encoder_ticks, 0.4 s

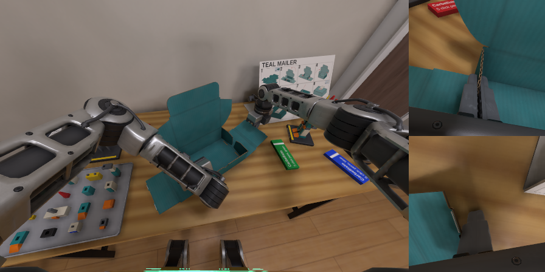R joints 73 22 -88 41 83 -75 -15, 591 -243 779, 0 0 -100, 56 -83 0, 0. L joints 77 0 -126 106 37 -114 152, 390 79 813, 71 48 -51, 56 -83 1, 2. Torso joints 391. Base. Head 0 48. Camera 119 1 1262, 67 0 -74, 0 -100 0
2879,2300,1052,2510,2990,1192,1875,0,2922,2052,619,3255,2469,746,3781,2,391,0,0,2048,2049,2595

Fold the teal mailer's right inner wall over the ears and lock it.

2912,2394,1030,2736,2995,1207,2007,0,2914,2042,606,3242,2464,739,3783,0,390,0,0,2048,2049,2594
